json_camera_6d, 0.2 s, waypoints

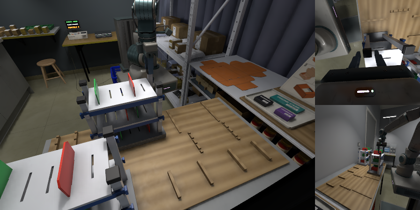R -37 -160 640, 2 78 63, 33 59 -74, 42. Base. Camera 1420, -1 -78 -63
{"arm": {"position": [-0.037, -0.160, 0.640], "rotation": [0.943, -0.222, 0.248, 0.332, 0.591, -0.735], "gripper": 0.042}, "base": [0.000, 0.000, 0.000]}

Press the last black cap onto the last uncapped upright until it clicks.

{"arm": {"position": [-0.036, -0.155, 0.644], "rotation": [0.943, -0.222, 0.249, 0.333, 0.589, -0.737], "gripper": 0.042}, "base": [0.000, 0.000, 0.000]}
